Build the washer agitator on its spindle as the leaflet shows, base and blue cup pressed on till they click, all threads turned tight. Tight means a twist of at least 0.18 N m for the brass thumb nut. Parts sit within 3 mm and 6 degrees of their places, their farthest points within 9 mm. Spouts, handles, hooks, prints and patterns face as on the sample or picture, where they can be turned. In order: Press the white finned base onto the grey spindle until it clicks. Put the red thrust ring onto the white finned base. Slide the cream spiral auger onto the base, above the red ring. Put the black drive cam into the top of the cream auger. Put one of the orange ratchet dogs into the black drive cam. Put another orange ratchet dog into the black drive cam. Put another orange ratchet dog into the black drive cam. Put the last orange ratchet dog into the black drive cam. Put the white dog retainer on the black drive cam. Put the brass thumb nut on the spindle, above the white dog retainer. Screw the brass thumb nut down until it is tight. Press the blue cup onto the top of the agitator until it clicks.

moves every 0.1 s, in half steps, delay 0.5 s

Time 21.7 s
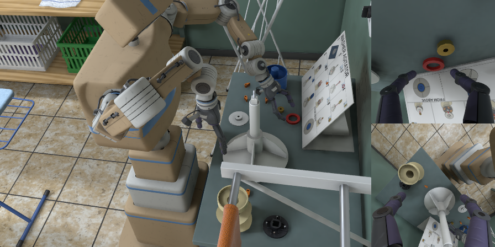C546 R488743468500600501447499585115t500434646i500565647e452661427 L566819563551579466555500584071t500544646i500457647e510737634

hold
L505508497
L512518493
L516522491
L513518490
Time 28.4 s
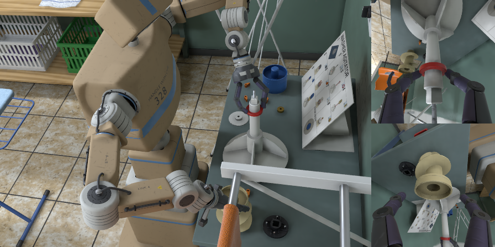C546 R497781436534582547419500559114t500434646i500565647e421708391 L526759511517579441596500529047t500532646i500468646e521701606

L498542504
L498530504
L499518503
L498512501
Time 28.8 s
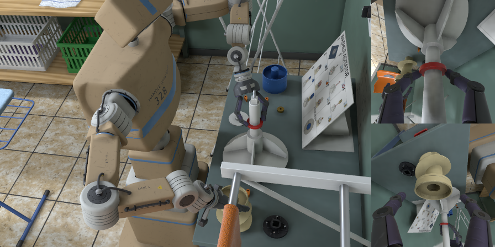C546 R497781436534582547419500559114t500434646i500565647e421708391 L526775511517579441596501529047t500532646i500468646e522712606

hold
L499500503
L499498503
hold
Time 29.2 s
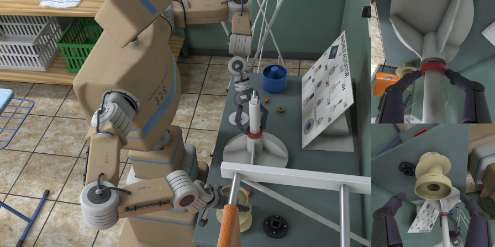C546 R497781436534582547419500559114t500434646i500565647e421708391 L526785512517579441596500529047t500532646i500468646e522720606

hold
hold
hold
L498498504
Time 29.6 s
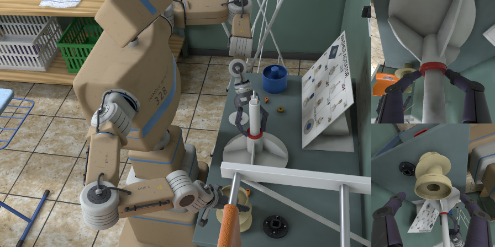C546 R497781436534582547419500559114t500434646i500565647e421708391 L526787511517579441596500529047t500532646i500468646e522721606

L499500505
hold
L498498504
hold
R499500503 Lt500487497i500519496
R504514511499496498500 Lt500495499i500507499
R510528522499494498500 Lt500501500i500499500
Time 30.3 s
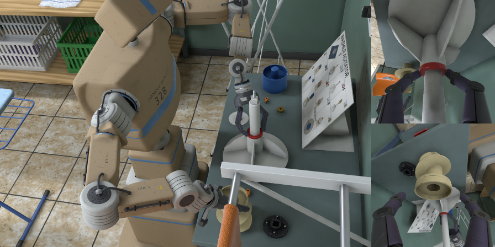C546 R497781436534582547419500559114t500434646i500565647e421708391 L526787512517579441596500529047t500532646i500468646e522721606

R513530522498494501500 Lt500503500i500497500
R510524517 Lt500505500i500495500
R506516515500500500500 Lt500510500i500491500
R503510512t500507500i500496500e512512500 Lt500507500
R502506508 Li500495500
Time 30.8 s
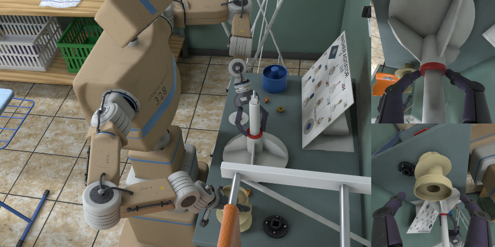C546 R498784437533582547418500557114t500434646i500565647e422708391 L526787512517579441596500529049t500533646i500467646e522721607

R500502504i500496500 Li500499500
Ri500496500
Ri500496500
Rt500501500i500496500
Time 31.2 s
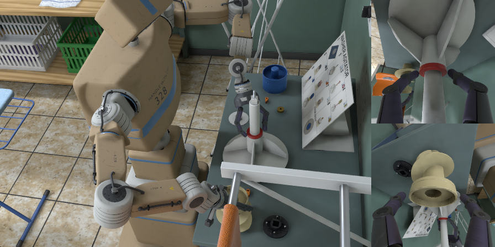C546 R500789441532582548417500556114t500434646i500565647e428709392 L526787512517579441596500529064t500541646i500461647e522721607

R498498501t500502500i500496500
Rt500503500i500496500
Rt500503500i500496500
R499494503t500499500i500499500 L498494504
R498476504t500512501i500480501 L494478517
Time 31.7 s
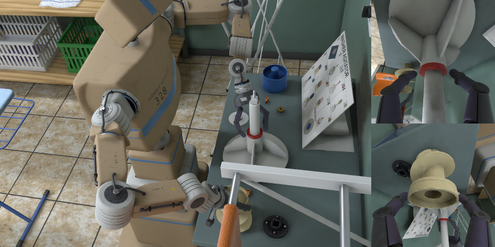C546 R500790441532582548417500556101t500441646i500559647e429710392 L526787512517579441596500529068t500543646i500458647e522721607

R495450508499502498500t500526499i500460496 L490458534502502499500t500494500i500506500e502462527
R492418526499506498500t500537496i500447489 L483442561504514500500t500488500i500512500
R485398546500508500500 L477440583510530501500t500488500i500512500
R479388563500508500500t500537495i500446487 L473452604515546503500t500488500i500512500
R478388573500506500500 L470470615520558502500t500488500i500512500
R486388575 L466478615523562500500t500498500i500502500
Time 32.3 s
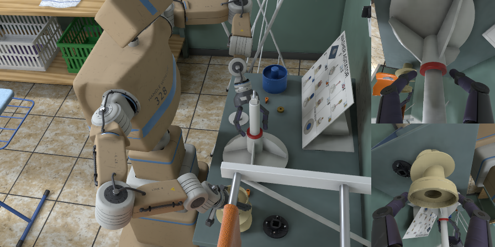C546 R500789441532582548417500556095t500443646i500555647e428710392 L526786513517579441596501529068t500543646i500458647e522720608

R496384572501502502500e536430518 L467478613524564497500t500491497i500513496
R506382569501500502500 L470476611523564496500t500496500i500505500
R512382567500496500500 L474474606522560494500
R518382566502494499500 L483478585519548493500t500495499i500509498
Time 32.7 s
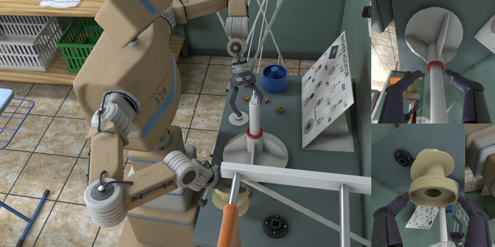C546 R498770449535582545420501560091t500446646i500554647e424705392 L521775528507583444599499510043t500529646i500470647e520710622

R523382563502494499500 L490482562515536494500t500481492i500527488
R528382560502492499500e540424553 L495490535510522497500t500501501i500498501
R531384561500492500500e538424561 L497494515t500507503i500490504
R536386565500492500500e542428571 Le501492497
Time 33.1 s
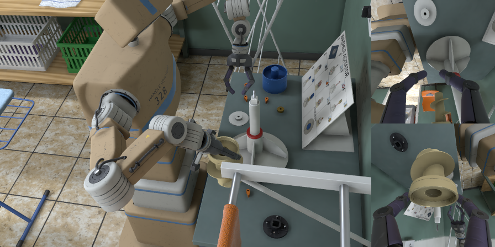C546 R496747463536582544422500562091t500446646i500554647e430692395 L514771552487590459594499467022t500520645i500481645e514703634

R539394570502494499500e543434577
R547402577502494499500e543436588
R554414580
R564432585501498497500
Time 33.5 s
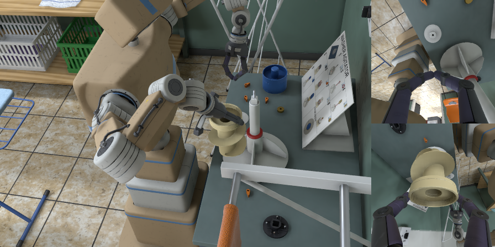C546 R501724476534582546419500559091t500446646i500554647e439677404 L512768565482595473582499443000t500510642i500495641e511698637

R569452585501498497500
R558480570501498497500
R540502548
R518506519
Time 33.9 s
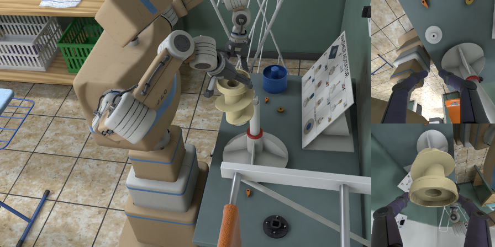C546 R510702490530582548416499554091t500446646i500554647e447662421 L512768566481595474582500443021t500519646i500481647e511696636

R504500502
hold
hold
hold
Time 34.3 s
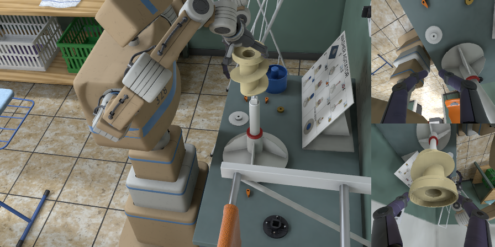C546 R523693508529583548415500552091t500446646i500554647e457655443 L512768566481595474582500443021t500519646i500481647e511696636

L497498499
L496498498
R495496496 L495498496
hold
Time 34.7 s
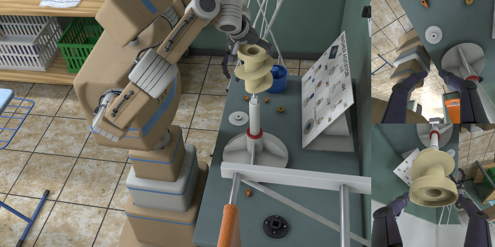C546 R526694511530582548415500553091t500446646i500554647e459656445 L512768566481595474582500443021t500519646i500481647e511696636

R495496496
hold
R496498498
R496504498502498499500
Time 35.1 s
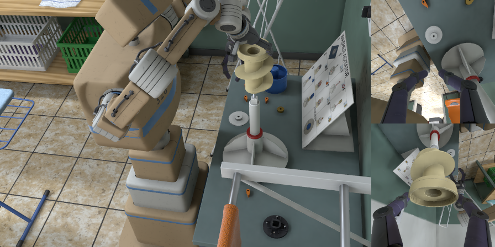C546 R526694511530582548415500553091t500446646i500554647e459656445 L512768566481595474582500443021t500519646i500481647e511697636

R498514497503496501500
R497526495503496501500
R497538495
R496542498502498499500
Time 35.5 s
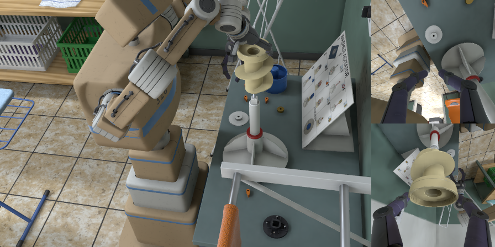C546 R525694510530582549415500553091t500446646i500554647e459656445 L512768566481595474582500443021t500519646i500481647e511697636

R495544499
R496538500
R497530499
R496524498
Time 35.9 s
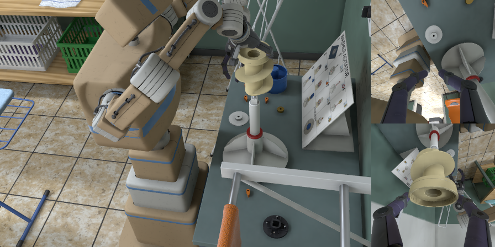C546 R526698510529582550414499551091t500446646i500554647e460658442 L512768566481595474582500443021t500519646i500481647e511697636

R495520499
R496524498
R496530498
R496542498
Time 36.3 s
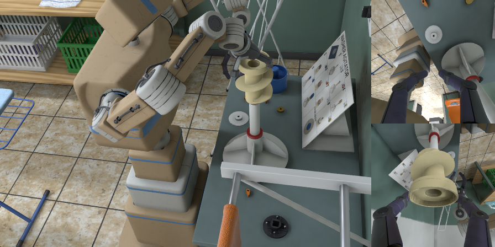C546 R526707510529581551414499550091t500446646i500554647e463663437 L512768566481595474582500443021t500519646i500481647e511697636

R497554499e513524487
R497564499e515528486
R496568498
R496570498
